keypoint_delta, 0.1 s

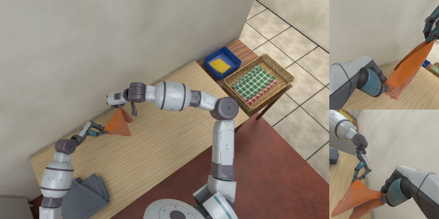R -305 1036 531, -12 97 22, -98 -15 9, 0, tips 20 49 154, 31 62 155, 6 58 153. L -429 1216 439, 72 69 9, 22 -10 -97, 0, tips 22 -50 153, 29 -64 155, 5 -56 152. Base. Camera 1500, -3 90 43, 100 4 0

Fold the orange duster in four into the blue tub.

R495511507511501495503500500t506538482i497474487m501491495 L492486498485517499483517498t505464482i499527487m502507496 B500500500
